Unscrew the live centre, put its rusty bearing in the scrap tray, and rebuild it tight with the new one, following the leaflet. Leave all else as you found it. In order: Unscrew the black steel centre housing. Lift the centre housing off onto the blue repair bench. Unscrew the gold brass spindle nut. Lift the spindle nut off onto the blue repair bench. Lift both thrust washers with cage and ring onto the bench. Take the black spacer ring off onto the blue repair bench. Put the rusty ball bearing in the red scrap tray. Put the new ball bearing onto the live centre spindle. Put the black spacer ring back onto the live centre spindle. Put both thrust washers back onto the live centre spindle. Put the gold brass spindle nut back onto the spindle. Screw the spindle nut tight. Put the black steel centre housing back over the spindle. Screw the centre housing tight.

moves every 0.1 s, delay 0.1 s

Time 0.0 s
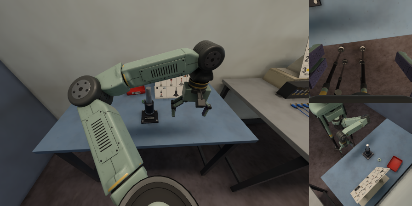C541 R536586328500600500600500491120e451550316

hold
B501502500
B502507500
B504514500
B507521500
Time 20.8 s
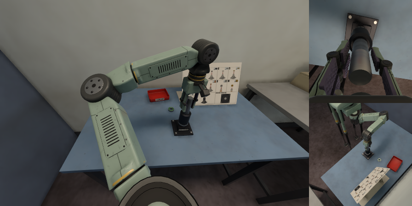C541 R540587344500600500599500513041e457551320

R500500500500510500500
R500500500500479500500
R500500500500453500500
R500500500500442500500
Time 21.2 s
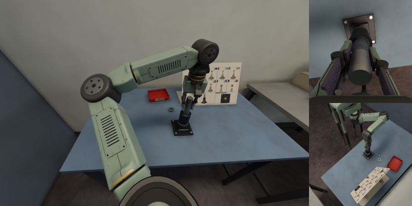C541 R540587344500600500600500496031e456550320

R500500500500438500500e499482490
R500500500500440500500e500488493
R500500500500440500500e500498499
R500500500500440500500e500502501
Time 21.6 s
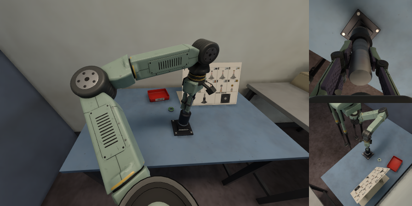C541 R540587344500600500567500574030e456542316

R500500500500440500500e500499500
R500500500500441500500e500500500
R500500500500440500500e499500500
R500500500500440500500e499501500
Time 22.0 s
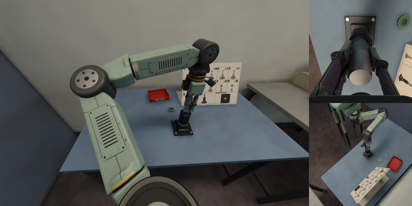C541 R540587344500600500484500599030e456543316

R500500500500439500500e499501500
R500500500500439500500e499499499
R500500500500439500500e499501500
R500500500500439500500e499501500
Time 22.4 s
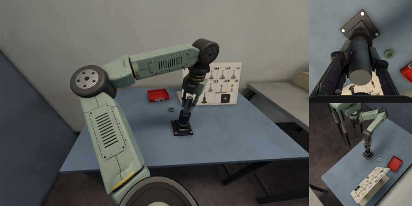C541 R540587344500600500413500550030e456542316

R500500499500440500500e499498498
R500500499500439500500e499501500
R500500499500438500500e499500499
R500499499500440500500e500498499
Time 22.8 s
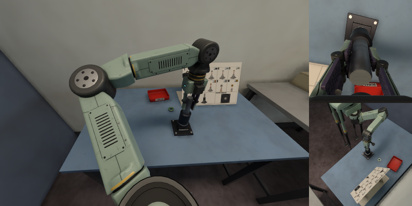C541 R540587344500600500407500463030e456542316

R500497500500441500500e500498499
R500496500500440500500e501494497
R500495500500443500500e502485492
R500494500500464500500
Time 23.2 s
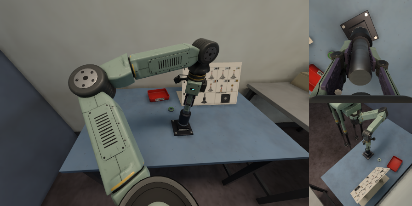C541 R540587344500600500470500405030e456541315

R500495500500487500500
R500497500
hold
R500496499501502500500
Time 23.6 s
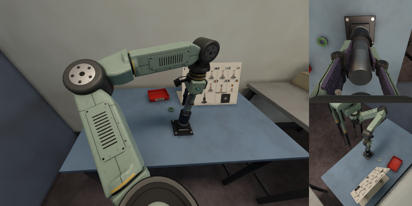C541 R540586344500600500502500400030e456538313

R500490499501508500500
R500482500500517500500
R500473500500526500500
R500465500500533500500
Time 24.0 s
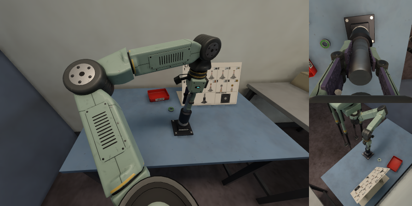C541 R540583344500600500490500401030e456538313

R500463499500536500500e508504508
R500463499500537500500
R500465500500537500500
R500466500500536500500
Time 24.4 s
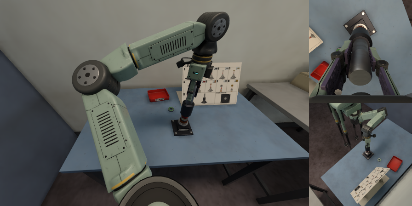C541 R540569344500600500442500419030e460539316

R500471500500530500500
R500479500500521500500
R500488500500512500500e503496499
R500494499
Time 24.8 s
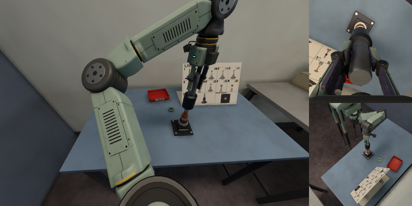C541 R540557344500600499413500451030e465539319

R500497499
hold
R500496500501501500500
R499488500501507500500e500492494
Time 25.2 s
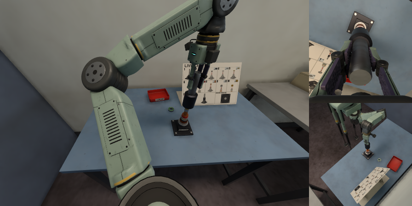C541 R540557344500600500411500455030e465538318

R496481499500515499500e499485489
R484485496500527500500e489488486
R472496493501538500500e475498485
R464514492500539500500e465515488
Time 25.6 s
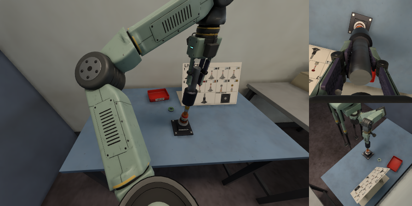C541 R537552343500600500403500476030e463534315

R462528492499536500500e462527491
R464538493499535501500e460526485
R467542493500535501500e461518477
R472544493500535501500e466514475
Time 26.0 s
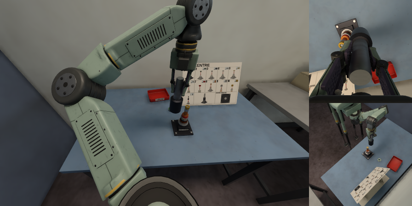C541 R524561340501600501403501525030e447542309

R478546495499535500500e472515479
R485549496499535500500e478519486
R489551497500535500500e482517488
R494544498500530500500e489518495
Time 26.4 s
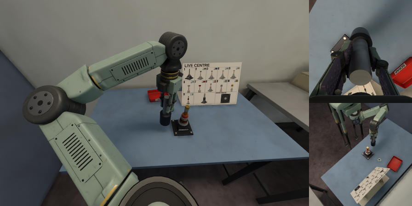C541 R512585338500600500433500575030e434550300

R497535499500524501500e493520501
R500523500500514500500e497518504
R500512500499505500500e498509502
R500504499e500502501
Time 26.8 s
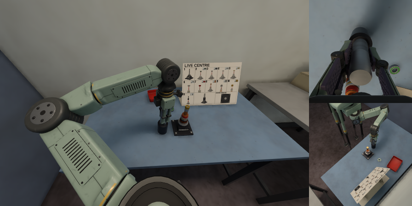C541 R510601337500600501462499593030e430559300

R500502500500500500518e500500500
hold
hold
hold
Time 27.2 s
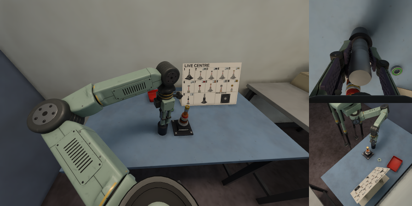C541 R511604338500600500464500593035e430559300

hold
hold
hold
hold
R500492499500509500500e501495499
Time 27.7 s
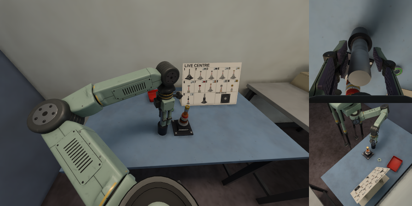C541 R511604338500600500464500593048e430559300

R500483499500520500500e502483495
R500470500500535500500e504480496
R500460500500548500500e507479498
R501456501500553500500e508486503
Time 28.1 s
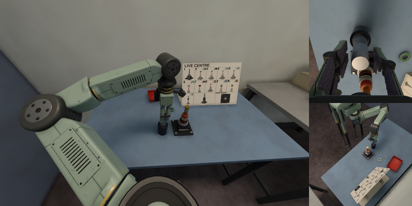C541 R511594338500600500501500600048e431554299

R503456501500556500497e511484505
R509462502500557500500e515482507
R517470503500557500496e519486514
R526480505500557501500e524495524
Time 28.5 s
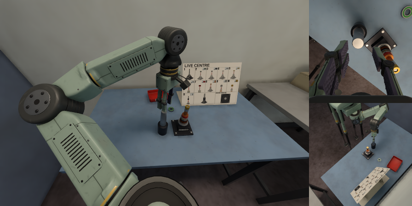C541 R513577338500600500574500567045e435547300

R534489508500557500496e529495527
R541496509500557500500e534500531
R544500509501557500496e536497528
R540507508501554500500e532503525
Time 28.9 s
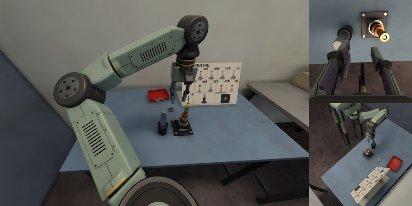C541 R528572341500600499599500490038e447545311

R533512507501551500500e527513524
R520522505500549499500e512514514
R509530502500546499500e502516508
R502528500501532500500e496518505
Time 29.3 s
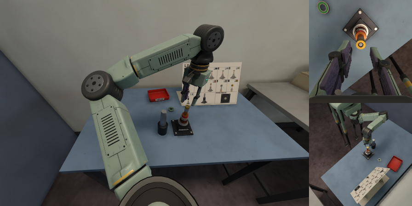C541 R540579344500600500566500425036e458548320

R501521500501518500500
R500511500500507500500
R500503500
hold
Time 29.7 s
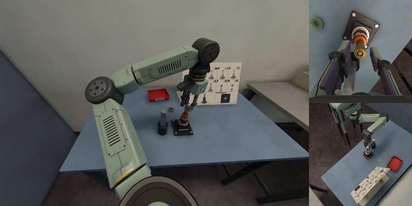C541 R540587344500600500545500411036e458554322

hold
R500500500500500500464
hold
hold
hold
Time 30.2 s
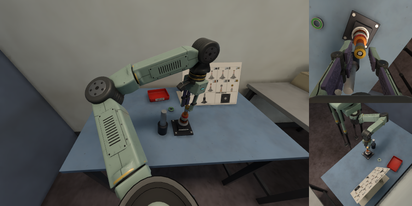C541 R540587344500600500545500411027e458554322

hold
hold
hold
hold
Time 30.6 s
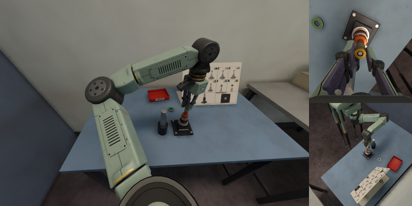C541 R540587344500600500546500411020e458554322

R500500500500496499500
R500500500500475499500
R500500500500452500500
R500500500500441500500
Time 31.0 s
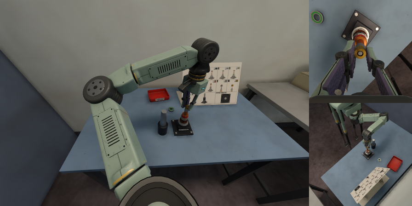C541 R540587344500600500565500424020e457553322

R500500500500439500500e498472486
R500500500499439500500
R500500500500439500500e500487493
R500500500500440500500e500502501
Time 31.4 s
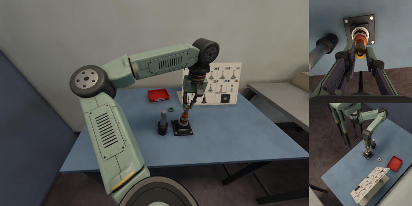C541 R540587344500600500600500493020e456543316

R500500500500441500500e500503502
R500500500500439500500e500501501
R500500500500439499500e499501500
R500500500500438499500e499499499
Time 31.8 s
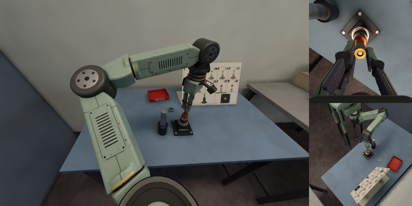C541 R540587344500600500560500580020e456543316

R500500500500439499500e499501500
R500500500500439499500e499502500
R500500500500440500500e499499499
R500500500500440500500e500502501
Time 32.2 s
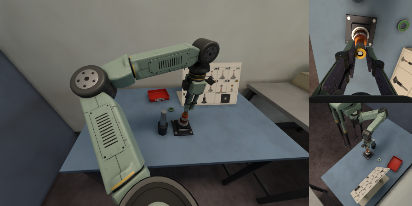C541 R540587344500600500475500597020e456543316

R500500500500439500500e499500499
R500500500500440500500e499498498
R500500500500440500500e499502501
R500500500500439500500e499499499
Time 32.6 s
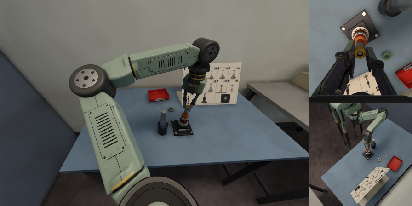C541 R540587344500600500409500541020e456542316

R500500499500440500500e499499499
R500500499500439500500e499503501
R500500499500439500500e500498499
R500500500500440500500e500499499
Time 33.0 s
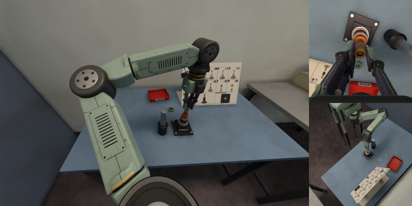C541 R540587344500600500407500464020e456543316

R500500500500439500500e500493496
R500500500500440500500e500495497
R500500500500443500511e500492495
R500500500500465500500
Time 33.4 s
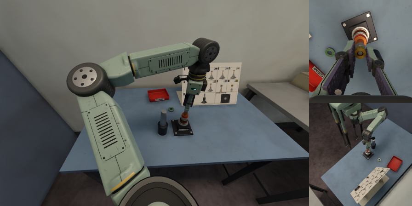C541 R540587344500600500469500405020e456540315

hold
hold
R500500500500500500500
hold
hold
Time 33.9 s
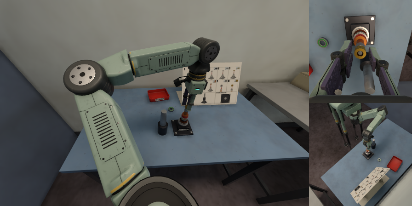C541 R540586344500600500500500400031e456538313

R500500500500525500500
R500500500500550500500e499524514
R500500500500560500500
R500500500500561500500
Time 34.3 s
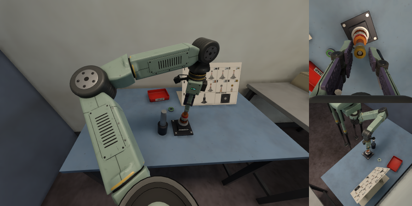C541 R540586344500600500455500411031e456543316

R500500500500560500500e502517509
R500501501500561500500e502511506
R500500501501562500500e501502501
R500500500501561500500e501502501
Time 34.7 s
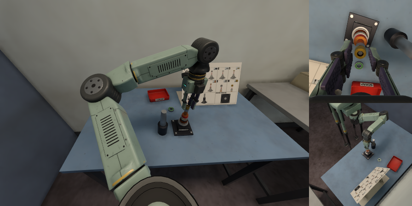C541 R540586344500600500405500468031e457551320

R500500500500560500500e500498499
R500500500500561500500e501499500
R500500500500561500500e500499500
R500500500500561500500e500499500
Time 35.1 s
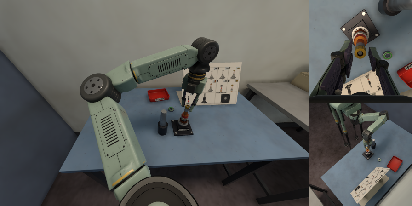C541 R540586344500600500422500563031e457551320

R500500500500561500500e501501501
R500500500501561500500e500499499
R500500500501561500500e501501501
R500500500500561500500e500499500
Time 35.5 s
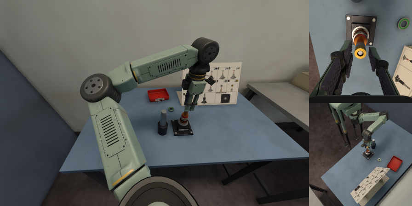C541 R540586344500600500489500599031e457551320

R501500500500561500500e501499500
R500500500500561500500e501500500
R500500500500561500500e500498499
R500500500500561500500e500502501
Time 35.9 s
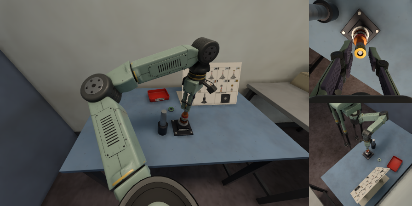C541 R540586344500600500578500562031e457551321

R500500500500560500500e500499500
R500501500500554500469
R500500500501535500500e501504502
R500500500500510500500
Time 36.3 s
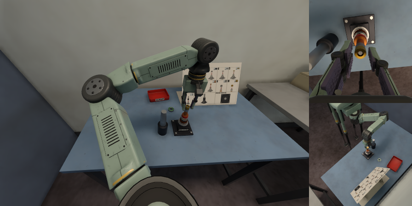C541 R540587344500600500599500485028e457552321

R500500500500479500500
R500500500500453500500
R500500500500442500500
R500500500500440500500
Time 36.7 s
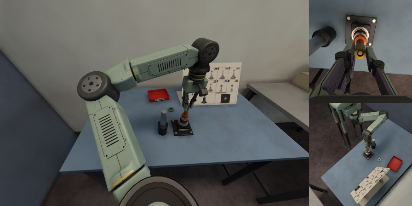C541 R540587344500600500599500514020e456548319

R500500500500438500500e500487493
R500500500500440500500e501499500
R500500500500439500500e500498499
R500500500500440500500e500499499
